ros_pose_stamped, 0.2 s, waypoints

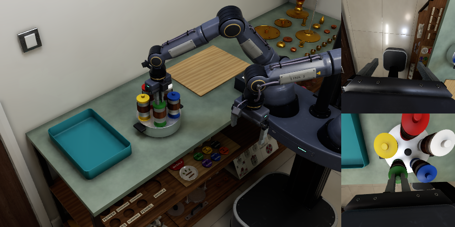R 462 -488 1003, 0 0 -100, -100 -5 -1, 14. L 445 -33 1129, 0 0 -100, 0 -100 0, 110. Base. Camera 1230 483 2011, -49 -57 -66, -75 66 -2
right_pose: {position: {x: 0.4624, y: -0.4880, z: 1.0026}, orientation: {x: -0.725, y: 0.689, z: -0.001, w: 0.003}}
right_gripper: {position: 0.0142}
left_pose: {position: {x: 0.4447, y: -0.0326, z: 1.1294}, orientation: {x: -1.000, y: 0.000, z: 0.001, w: 0.001}}
left_gripper: {position: 0.1100}
base: {forward: 0.0000, left: 0.0000, turn_left: 0.000}

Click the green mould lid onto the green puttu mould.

right_pose: {position: {x: 0.4626, y: -0.4878, z: 1.0010}, orientation: {x: -0.725, y: 0.689, z: 0.000, w: -0.001}}
right_gripper: {position: 0.0282}
left_pose: {position: {x: 0.4448, y: -0.0328, z: 1.1295}, orientation: {x: -1.000, y: 0.000, z: 0.000, w: 0.000}}
base: {forward: 0.0007, left: 0.0005, turn_left: 0.000}
